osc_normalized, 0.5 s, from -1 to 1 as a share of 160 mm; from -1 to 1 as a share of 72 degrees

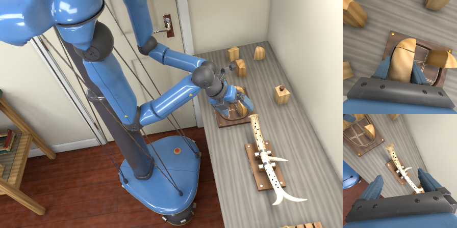R 481 -135 283, 50 10 -86, 86 -15 49, 94. L 441 152 58, 40 18 -90, 35 -94 -3, 51. Base. Camera 480 -820 1130, -23 60 -77, 97 15 -17

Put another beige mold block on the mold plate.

[0.000, 0.000, 0.000, 0.000, 0.000, 0.000, -1.00, 0.000, 0.001, -0.007, 0.000, 0.000, 0.000, -0.43, 0.000, 0.000, 0.000]
